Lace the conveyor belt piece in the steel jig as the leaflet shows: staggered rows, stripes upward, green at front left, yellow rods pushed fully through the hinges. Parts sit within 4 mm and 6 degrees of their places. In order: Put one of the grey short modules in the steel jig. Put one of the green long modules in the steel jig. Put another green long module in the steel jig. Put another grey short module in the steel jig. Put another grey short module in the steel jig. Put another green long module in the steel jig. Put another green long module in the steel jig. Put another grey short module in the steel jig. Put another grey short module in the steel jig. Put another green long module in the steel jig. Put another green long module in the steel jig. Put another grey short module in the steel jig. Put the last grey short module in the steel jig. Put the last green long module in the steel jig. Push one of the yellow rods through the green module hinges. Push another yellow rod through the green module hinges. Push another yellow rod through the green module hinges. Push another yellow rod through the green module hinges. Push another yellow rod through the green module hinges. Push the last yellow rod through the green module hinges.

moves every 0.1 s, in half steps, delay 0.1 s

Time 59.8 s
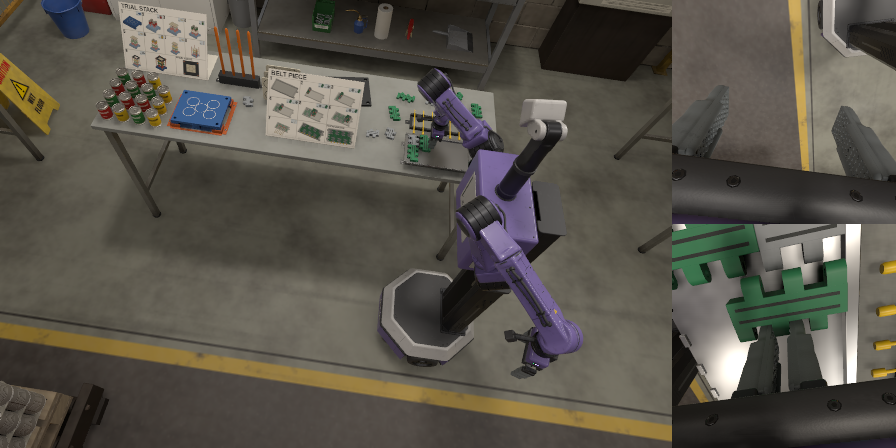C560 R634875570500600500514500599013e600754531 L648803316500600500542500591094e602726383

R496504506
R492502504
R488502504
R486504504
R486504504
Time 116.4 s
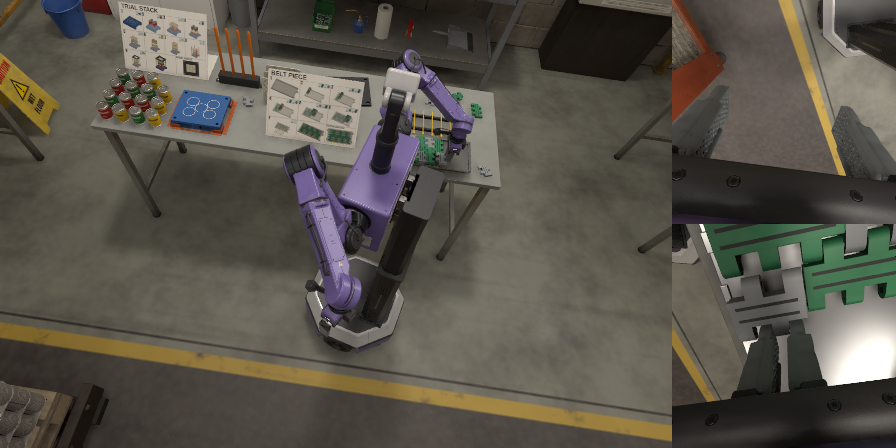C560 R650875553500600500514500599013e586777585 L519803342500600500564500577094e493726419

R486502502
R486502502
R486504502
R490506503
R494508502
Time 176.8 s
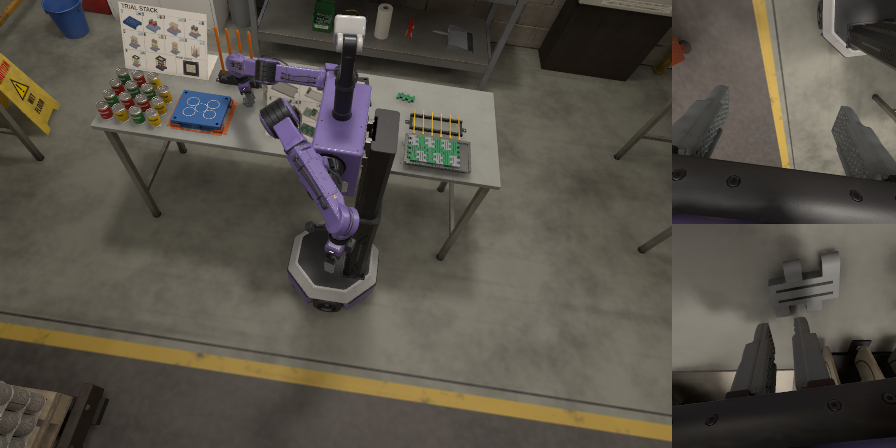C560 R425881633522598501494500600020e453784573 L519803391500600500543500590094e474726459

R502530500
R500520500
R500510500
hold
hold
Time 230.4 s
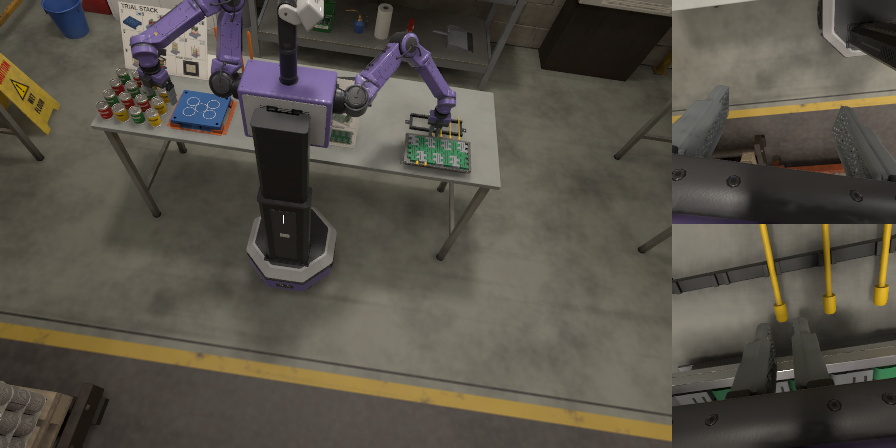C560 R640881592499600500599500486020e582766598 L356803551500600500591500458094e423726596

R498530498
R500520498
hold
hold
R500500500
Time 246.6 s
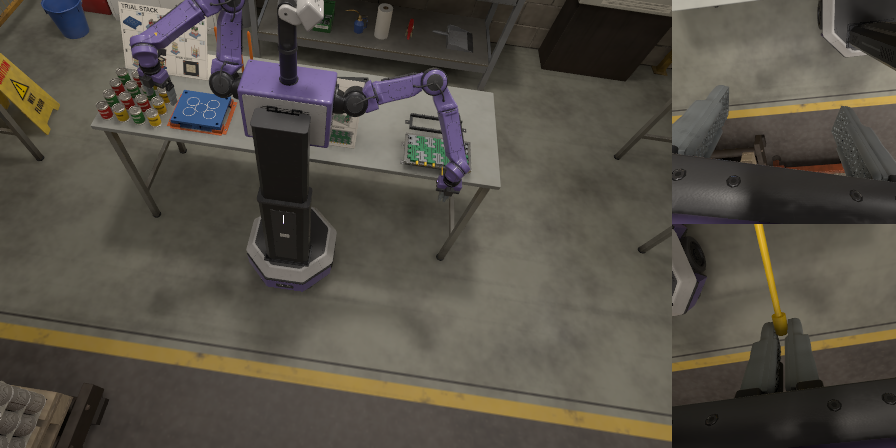C560 R638879500500600500599500487010e605766551 L356803551500600500591500458094e423726596

R502500512
R502500512
R502500512
R502500512
R500500512
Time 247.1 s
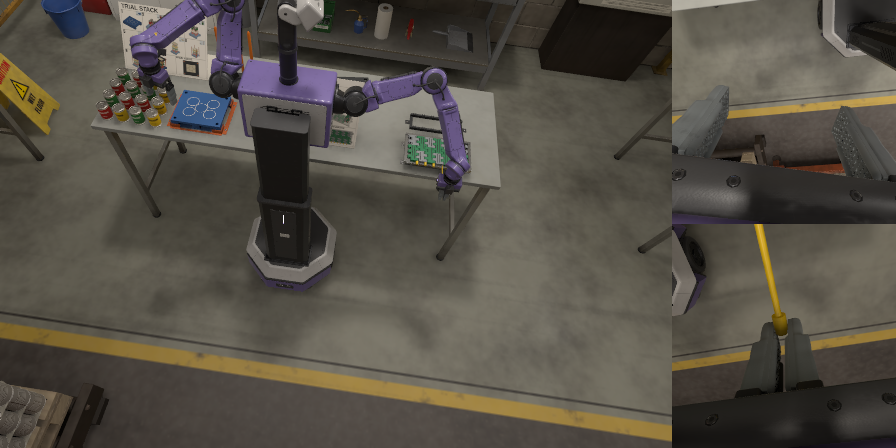C560 R639879502500600499599500487010e605765552 L356803551500600500591500458094e423726596

R500500512
R500500512
hold
hold
R500498502
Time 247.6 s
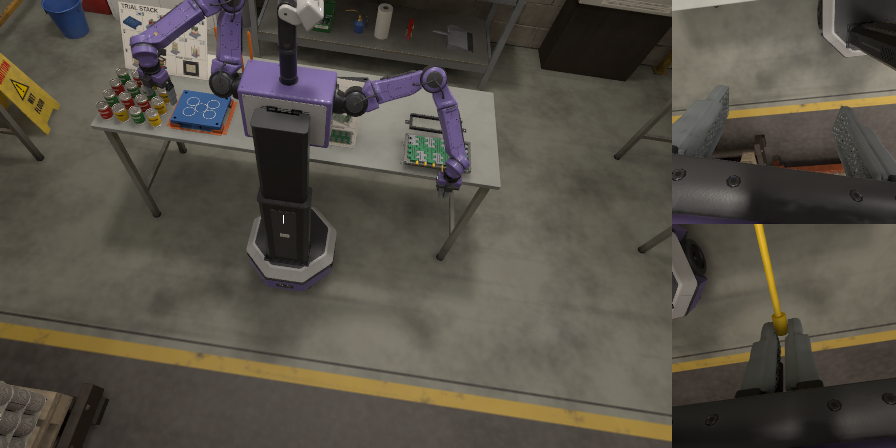C560 R639879505500600499599500487010e605765553 L356803551500600500591500458094e423726596

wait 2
R500500500
R500500504
R504500520
R506500540
R508500558
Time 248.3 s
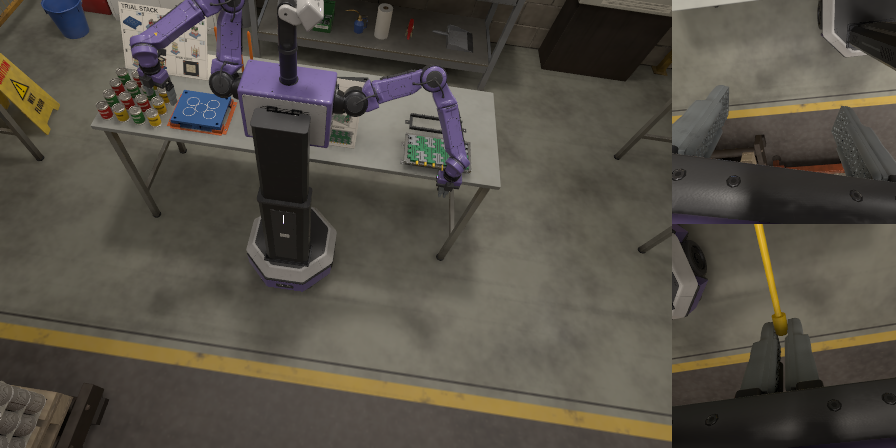C560 R639879507500600499599500487010e604764554 L356803551500600500591500458094e423726596

R508500566
R508500570
R508500570
R510500570
R508500570
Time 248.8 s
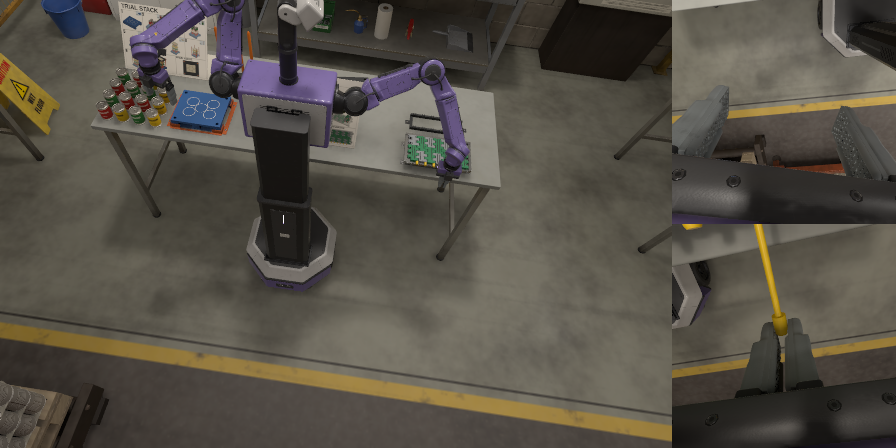C560 R641879521500600499599500487010e602761559 L356803551500600500591500458094e423726596

R510498570
R508500568
R508498560
R506500550
R506500538
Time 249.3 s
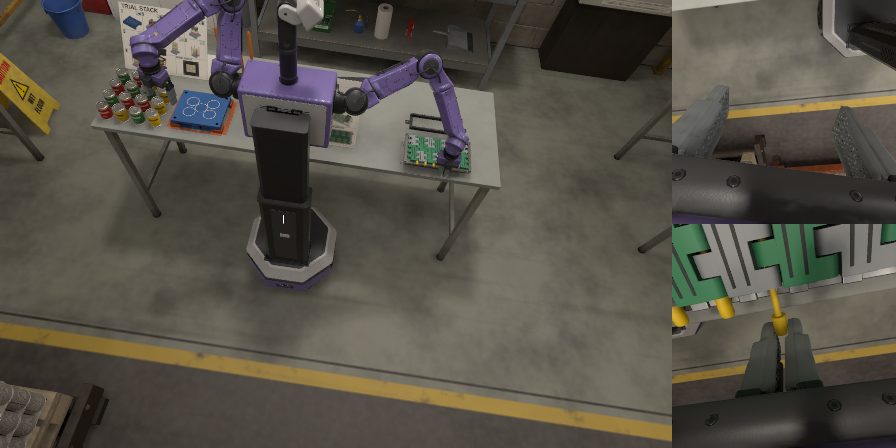C560 R643879535500600499599500487010e600760566 L356803551500600500591500458094e423726596

R504500528
hold
hold
R500500502
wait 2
R500500500500500500510
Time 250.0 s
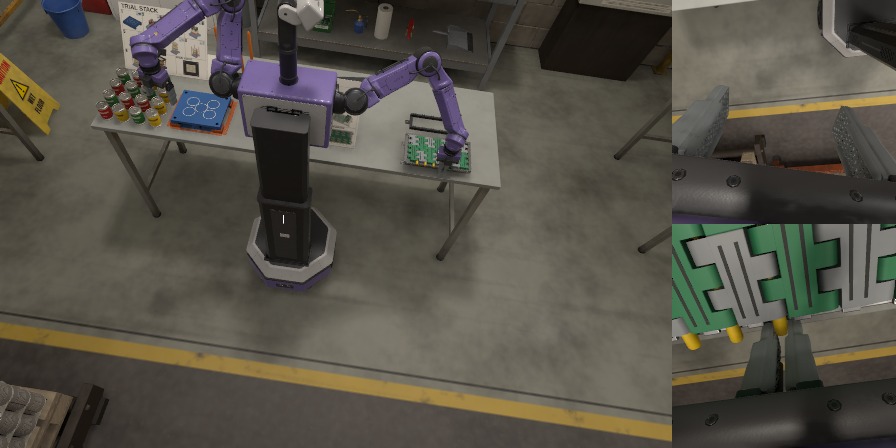C560 R643879539500600499599500487010e599760569 L356803551500600500591500458094e423726596

hold
hold
hold
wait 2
R500478500
R500454502
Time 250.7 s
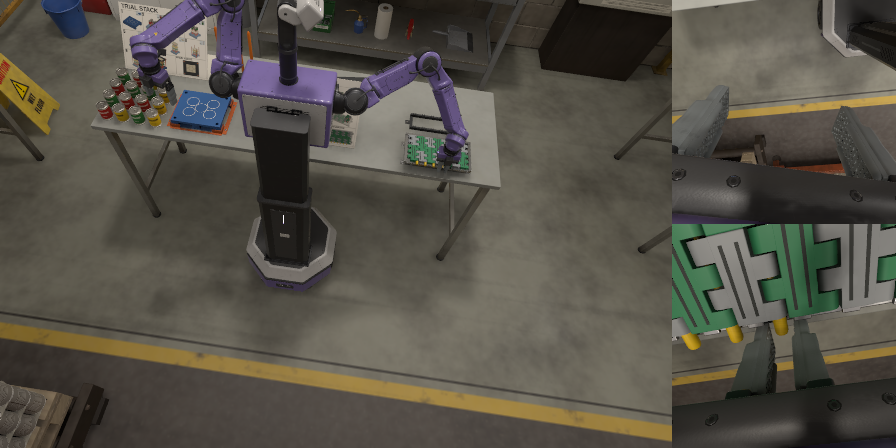C560 R643879539500600499599500487020e599759569 L356803551500600500591500458094e423726596

R504426512
R508414528
R520430560
R532456590e470494552
R540482612
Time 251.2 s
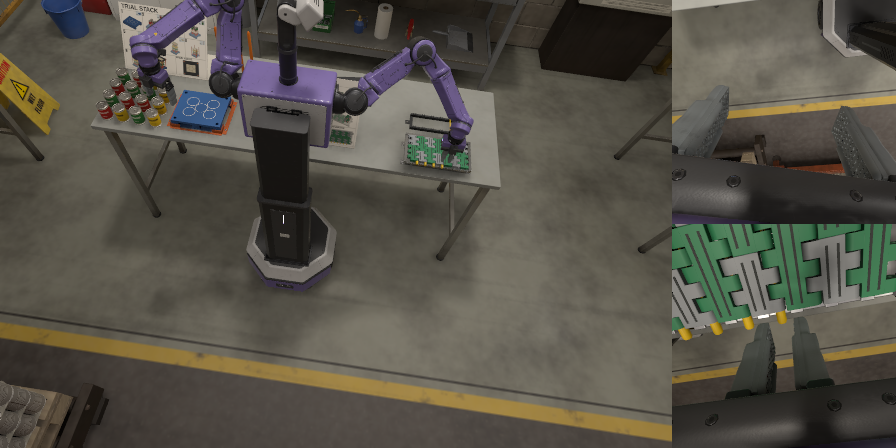C560 R646864547500600499599500487020e592752576 L356803551500600500591500458094e423726596

R544494620
R544500622
R542500620
R540500620
R540504620502500498500
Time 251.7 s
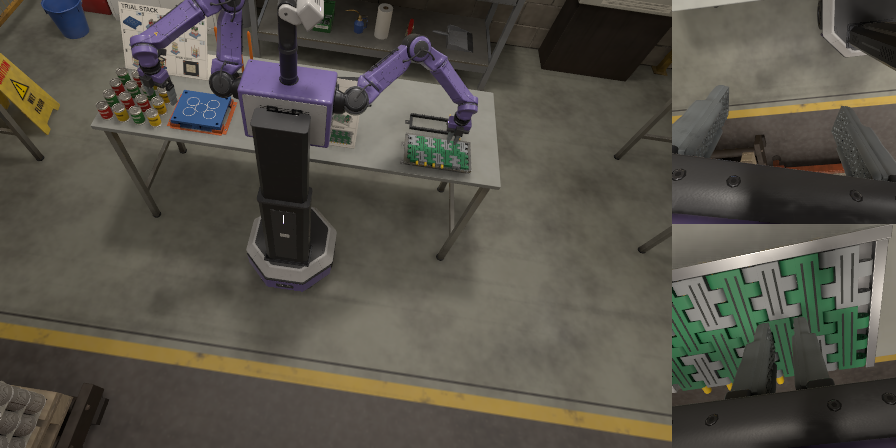C560 R655864570499600499599500487020e590757583 L356803551500600500591500458094e423726596

R538516610
R534532596
R524542564
R514544536
R506532512
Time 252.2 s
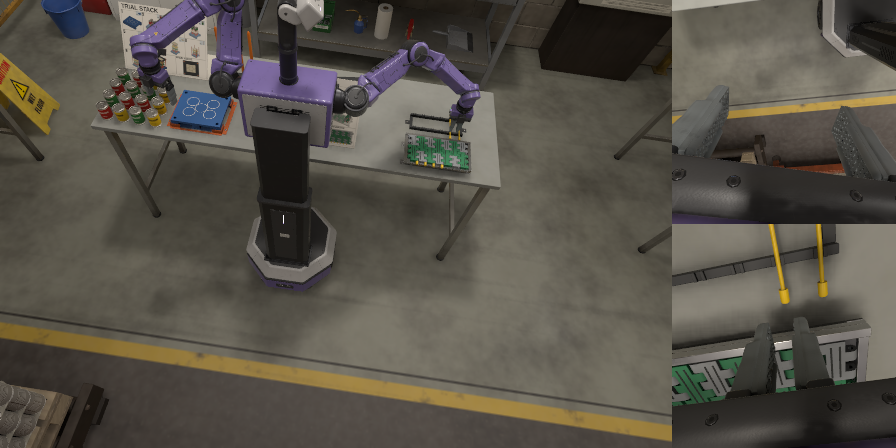C560 R662870591500600499599500487020e592768589 L356803551500600500591500458094e423726596

hold
hold
hold
hold
hold
R500518494e502514504
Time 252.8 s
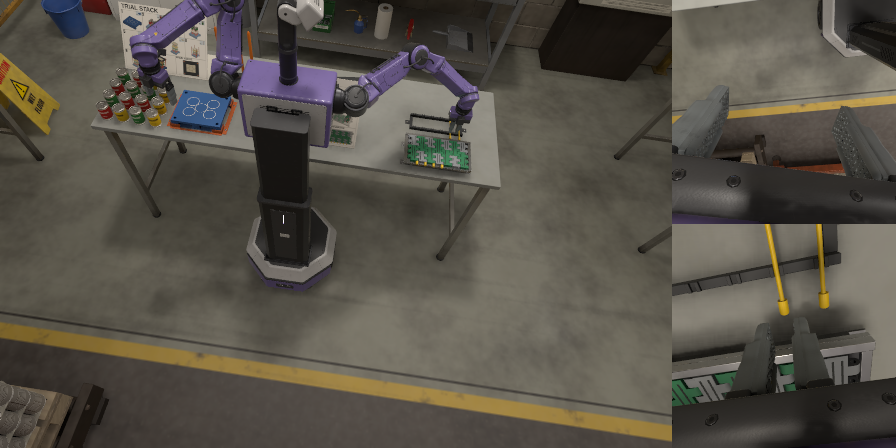C560 R662872591500600500599500487020e593770589 L356803551500600500591500458094e423726596

R500536490
R500550488
R500552490
R500546494
R500538496
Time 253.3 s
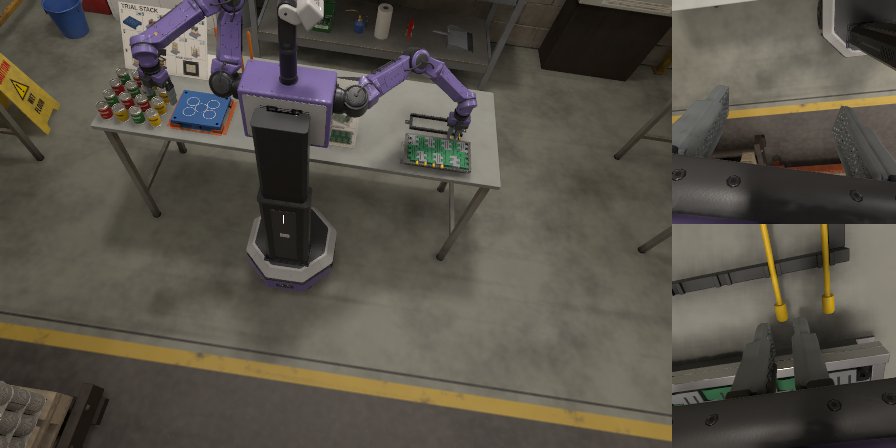C560 R662880590500600499599500487020e594775589 L356803551500600500591500458094e423726596

R500534498
R500530498
hold
R500510500
hold
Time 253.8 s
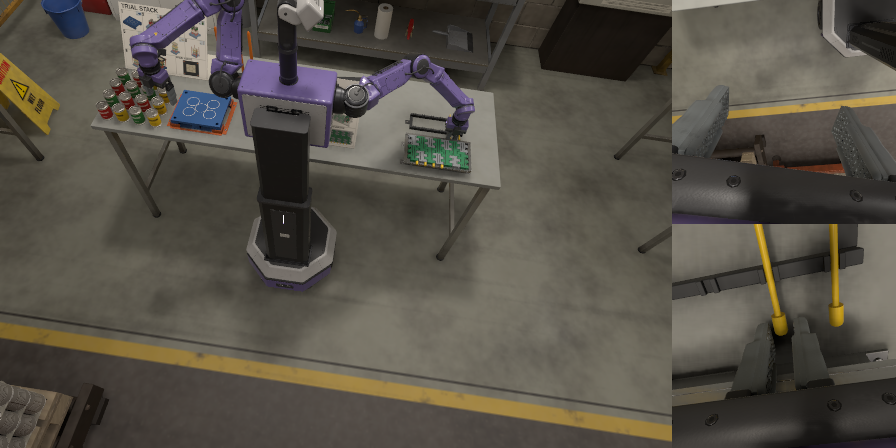C560 R662886589500600500599500487020e596780588 L356803551500600500591500458094e423726596

hold
hold
R498500500500500500480
hold
hold
hold
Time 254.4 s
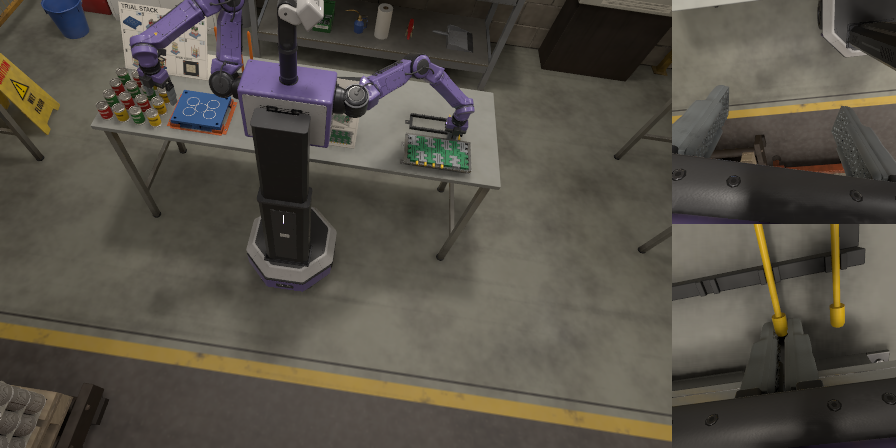C560 R662887589500600500599500487010e596780588 L356803551500600500591500458094e423726596

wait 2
R502496508
R502494516
R502488520
R502480518
R502458512
R500436504
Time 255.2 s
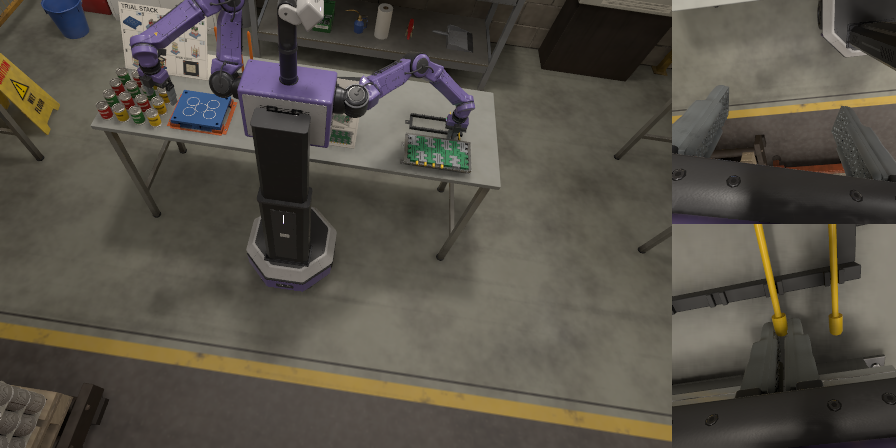C560 R662883592500600500599500487010e595778589 L356803551500600500591500458094e423726596

R496420480
R492416452
R486434416e490434480
R482458392e498448472
R480482374e508460462
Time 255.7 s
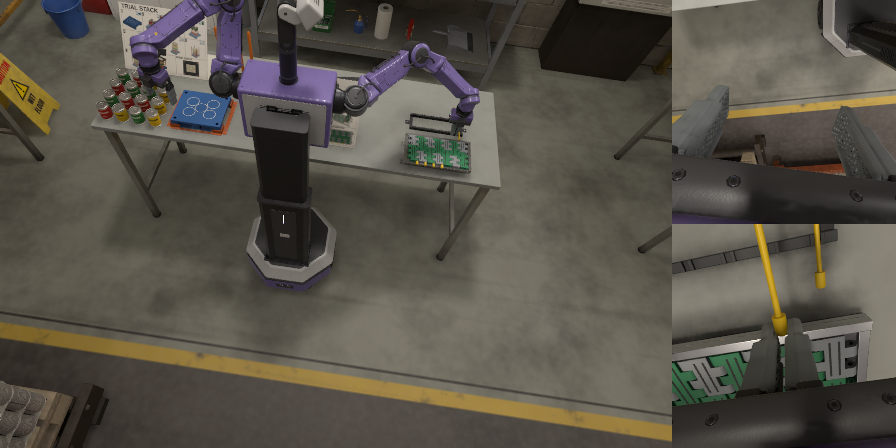C560 R661869584501600500599499487010e592767587 L356803551500600500591500458094e423726596

R480494368500500502500e514470456
R480498366e518476452
R478500366e518482452
R478500366e520486448
R476500368e520490448
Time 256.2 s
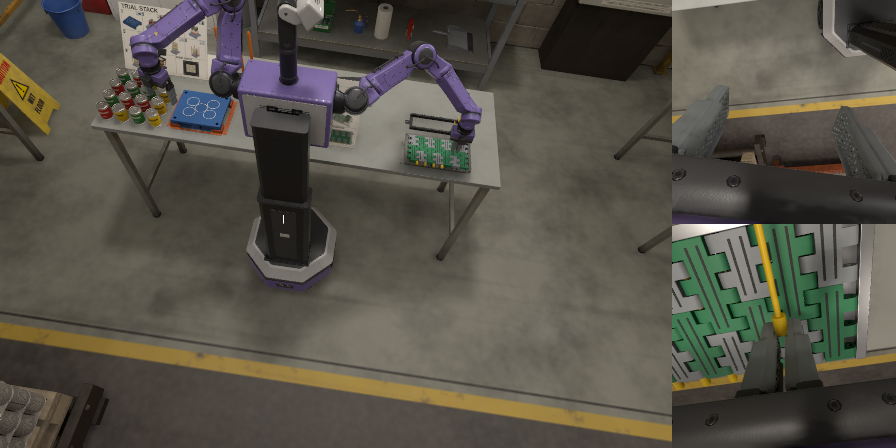C560 R656868553500600500599500487010e596759576 L356803551500600500591500458094e423726596

R478500368e520494446
R478500368e522502446
R478500366
R478500366
R478502368
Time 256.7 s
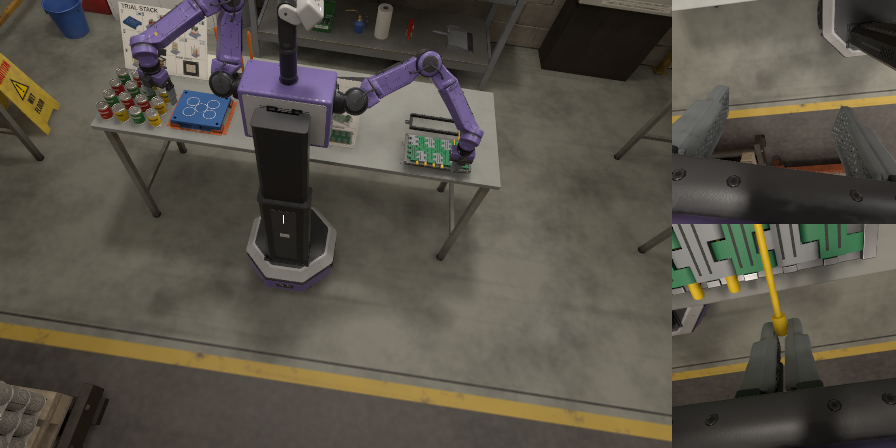C560 R652868528500600500599500487010e599759567 L356803551500600500591500458094e423726596

R478506368
R480516372
R482528382
R486544416
R492554456
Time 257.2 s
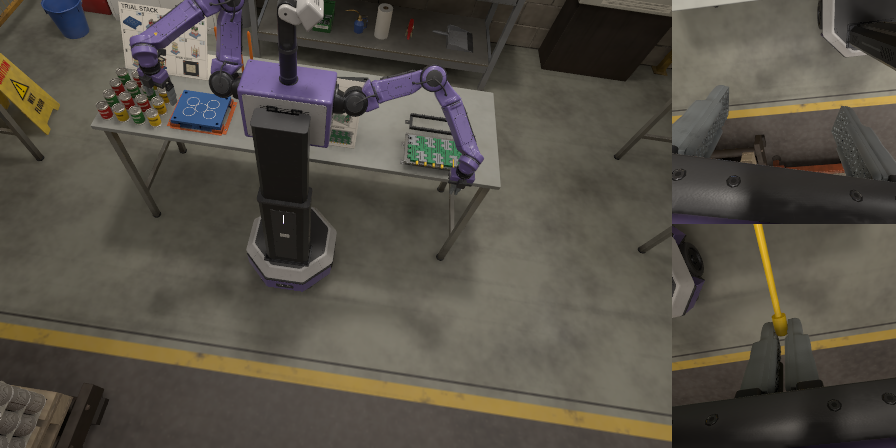C560 R648871501499600500599501487010e604764553 L356803551500600500591500458094e423726596

R498550490
R502538506
hold
R500510504
R500502502
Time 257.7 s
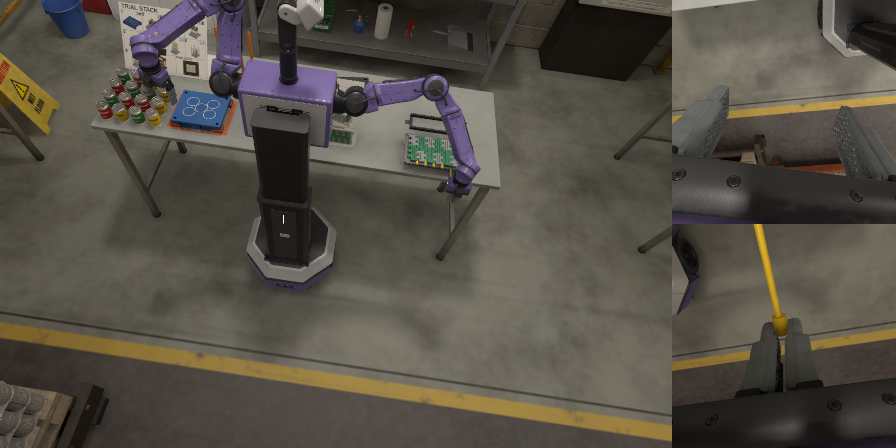C560 R648879499500600500599500487010e607770548 L356803551500600500591500458094e423726596

hold
hold
hold
R500500504
R500500506
R502500510
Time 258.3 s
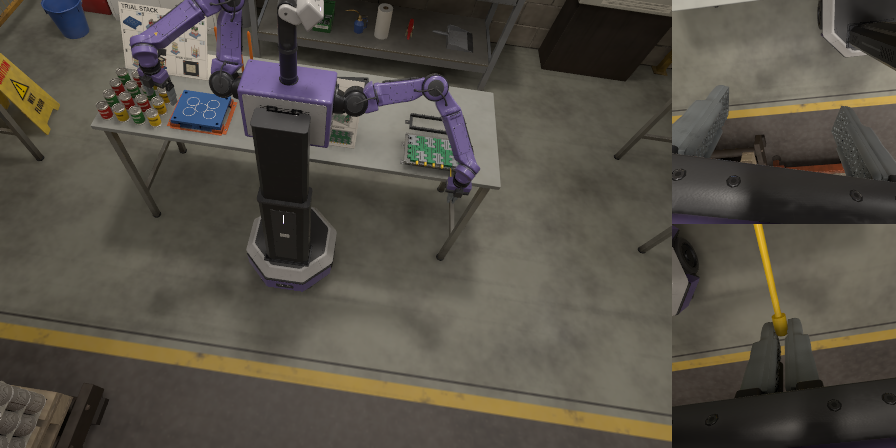C560 R648879499500600500599500487010e607770548 L356803551500600500591500458094e423726596

R502500512
R502500512
R500500512
R500500512
R500500512
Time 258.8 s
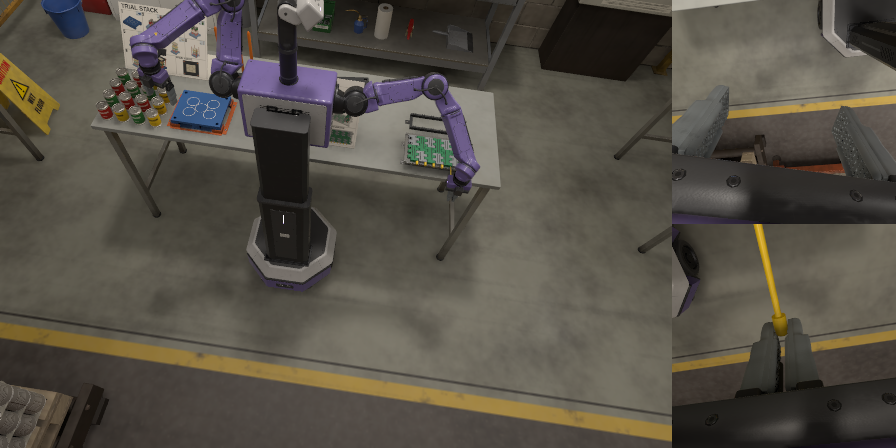C560 R648880502500600500599500487010e606769549 L356803551500600500591500458094e423726596

R502498512
R502498510
R502498508
hold
hold
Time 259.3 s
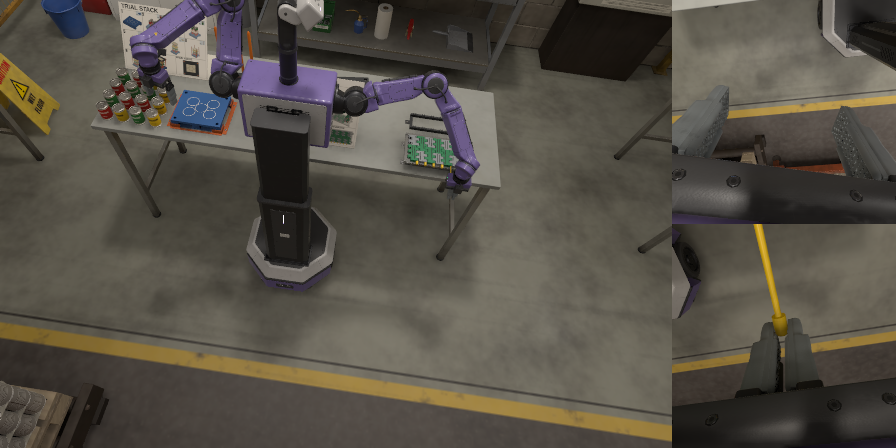C560 R649879504500600500599500487010e606769550 L356803551500600500591500458094e423726596

hold
R502500522
R506500542
R508500562
R508500568
R508500570
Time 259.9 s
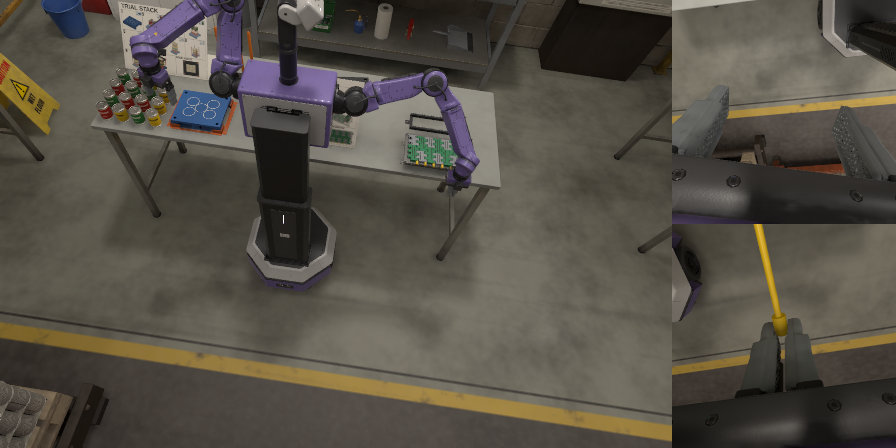C560 R649879509500600500599500487010e606767553 L356803551500600500591500458094e423726596

R510500568
R508500568
R510498568
R508500570
R510498568
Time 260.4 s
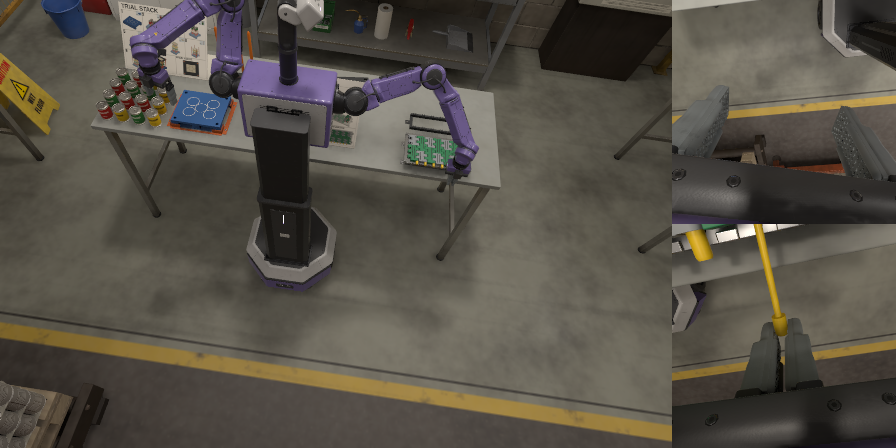C560 R651880524500600500599500487010e604765559 L356803551500600500591500458094e423726596

R508500560
R508498550
R504500538
R504500528
R502500516
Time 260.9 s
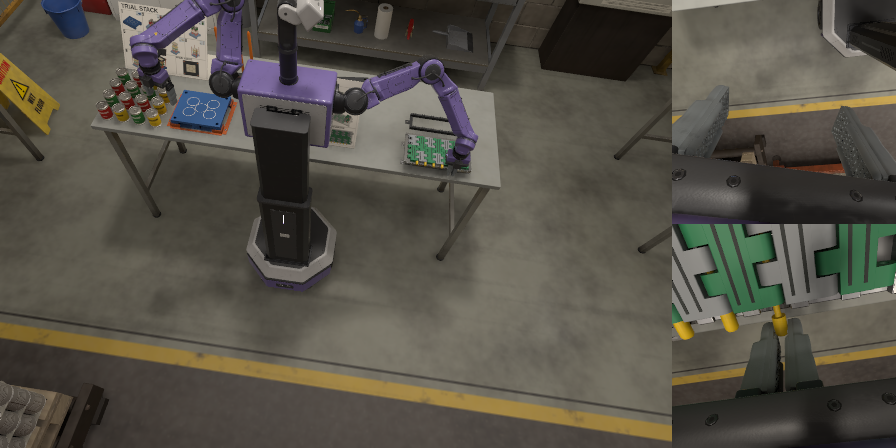C560 R653879536500600500599500487010e602764564 L356803551500600500591500458094e423726596

hold
hold
hold
R500500502500500500510
hold
hold
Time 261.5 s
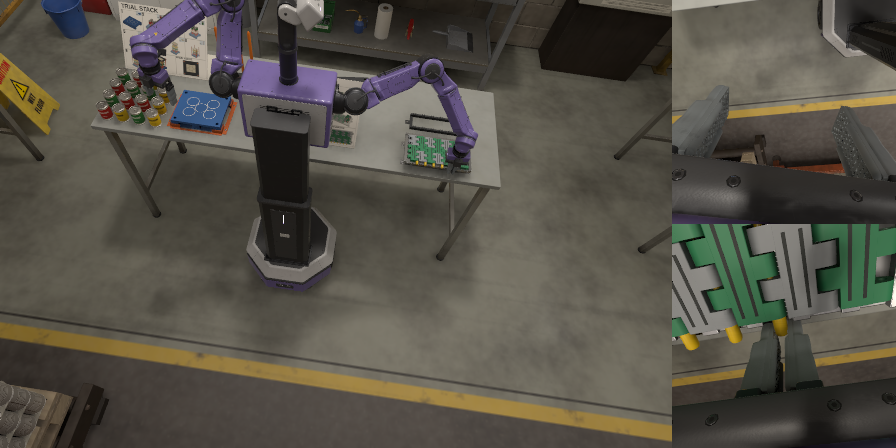C560 R653879538500600500599500487010e602764565 L356803551500600500591500458094e423726596

hold
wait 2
R500478502
R502454504
R506424514
R510410528
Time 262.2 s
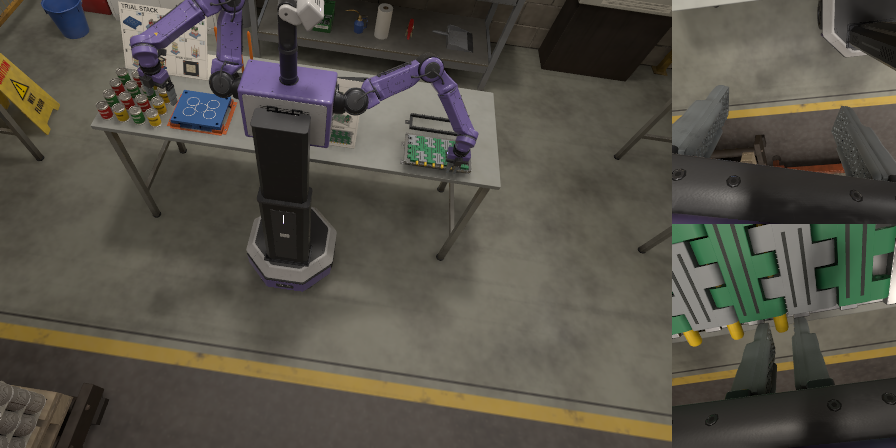C560 R653877538499600499599500486020e601762566 L356802551500600500591500458094e423726596

R520426558
R532454588
R544482610
R548496618500500500500
R548500620
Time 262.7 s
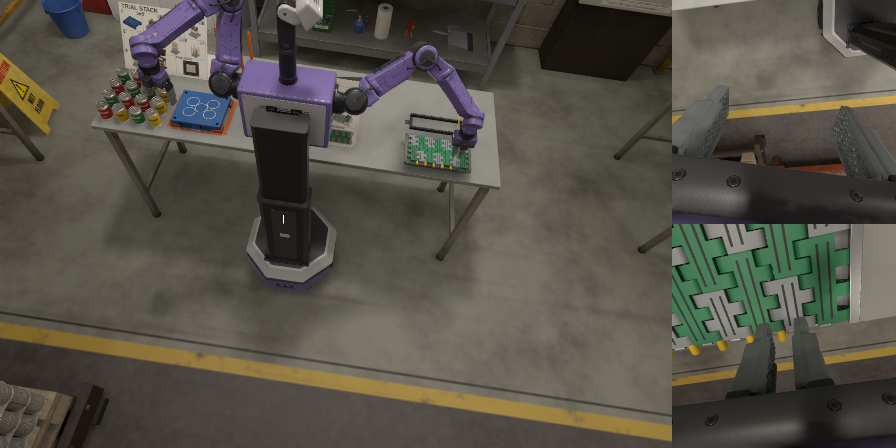C560 R658864551500600500599500487020e596757573 L356803551500600500591500458094e423726596

R546500620e500540538
R544500620
R542504620
R540516612
R536532596
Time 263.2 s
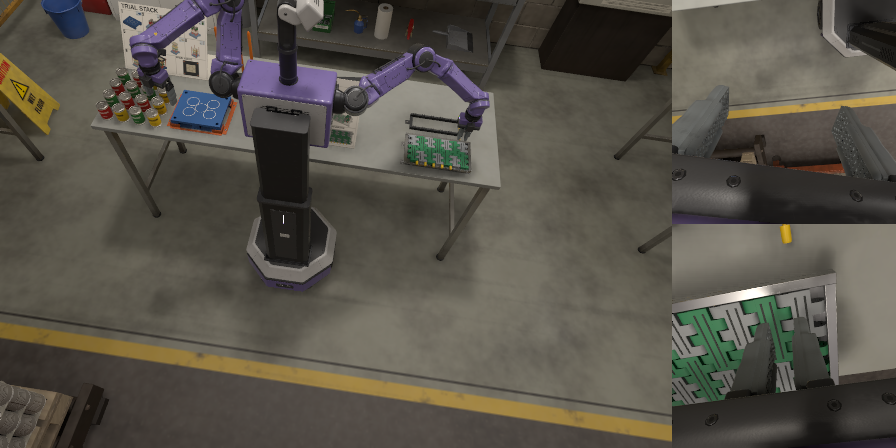C560 R669864579500600499599500487020e597768581 L356803551500600500591500458094e423726596

R526542564
R516544534
R506532510
hold
R500504500
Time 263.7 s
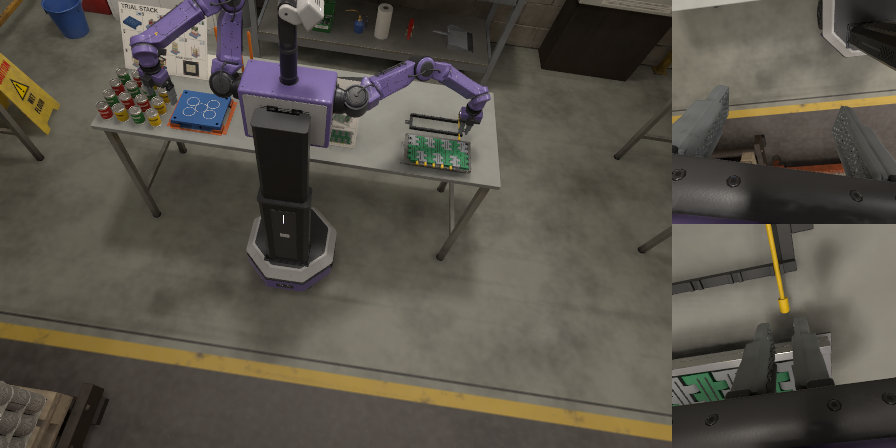C560 R673871590500600499599500487020e599777582 L356803551500600500591500458094e423726596

hold
hold
R500518496
R500536490
R500550488
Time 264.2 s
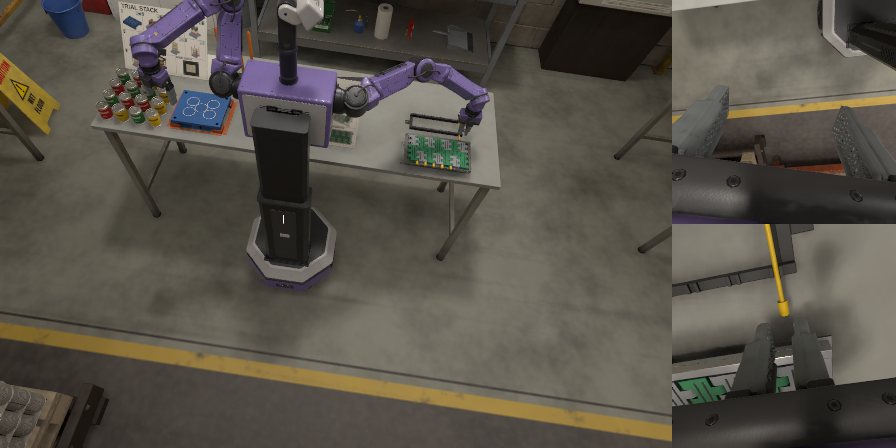C560 R673873590500600500599500487020e599778582 L356803551500600500591500458094e423726596

R500550490
R500546492
R500538496
R500534498
R500530498
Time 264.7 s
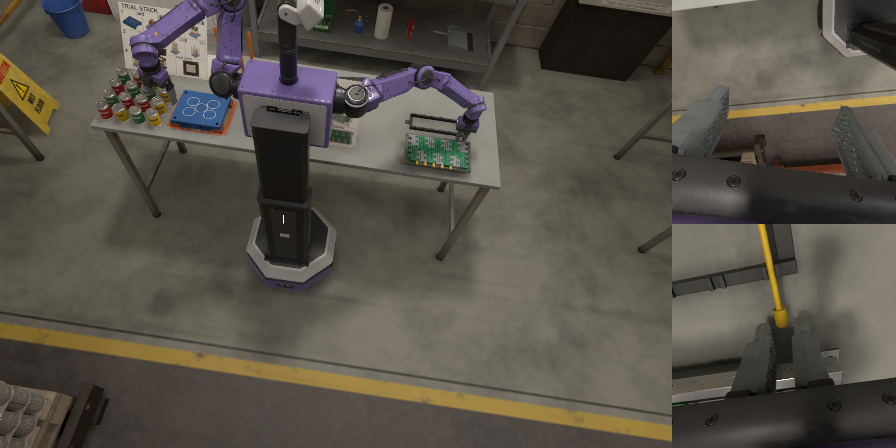C560 R673884588500600500599500487020e601786580 L356803551500600500591500458094e423726596

hold
R500510500
hold
hold
hold
R500500500502500500480
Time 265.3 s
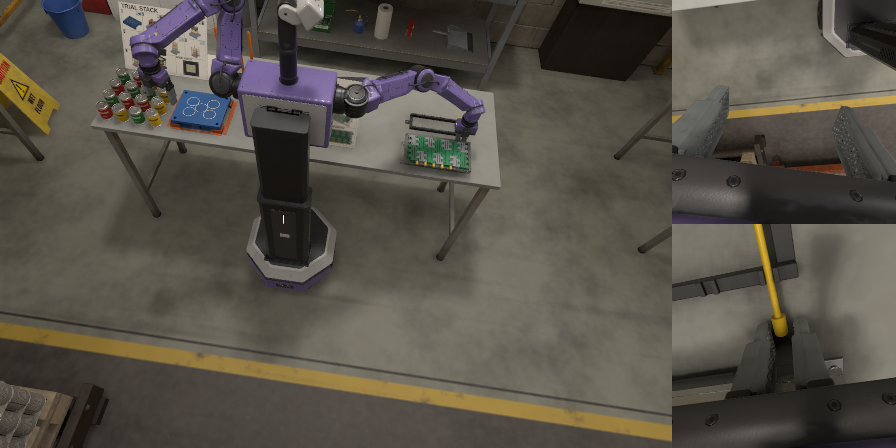C560 R673886588500600500599500487020e601788580 L356803551500600500591500458094e423726596

hold
hold
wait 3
R500498508
R500494516
R502488520
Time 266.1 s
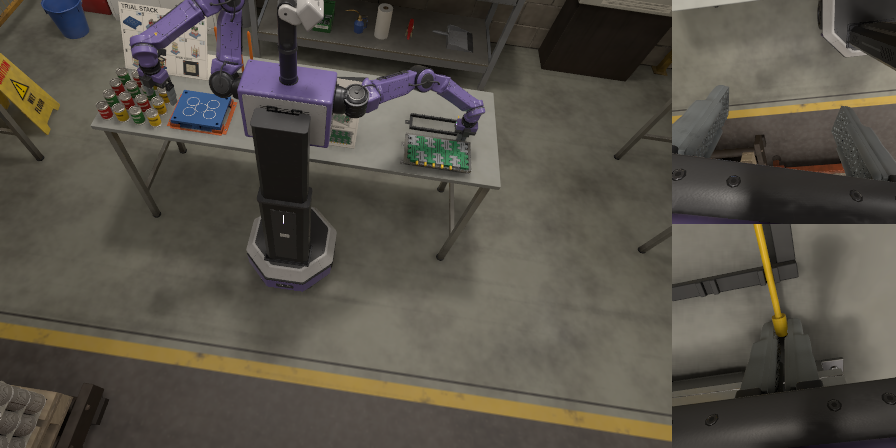C560 R673886588500600501599500487010e602788580 L356803551500600500591500458094e423726596

R502480518
R502458512
R500436504
R496418480e490432508
R490416452498500500500
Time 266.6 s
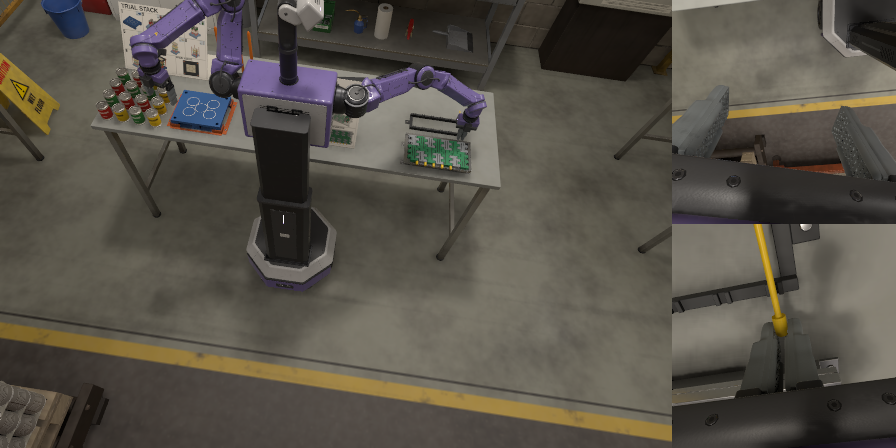C560 R673879591500600501599500487010e600781581 L356803551500600500591500458094e423726596

R484434418
R480458392
R478482372
R478494366
R476500366
